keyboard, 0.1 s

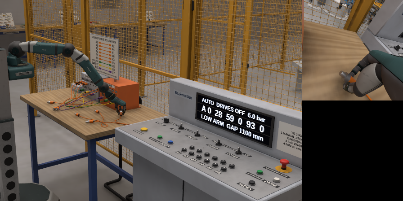R -205 948 2895, 3 98 21, 98 1 -17, 7, tips 16 31 124, 16 61 125, 7 45 63. Base. Camera 1824, 0 28 96, 100 -2 0

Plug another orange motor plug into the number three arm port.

> x7 thumb 0 -2 0 index 0 2 1 middle 0 0 1
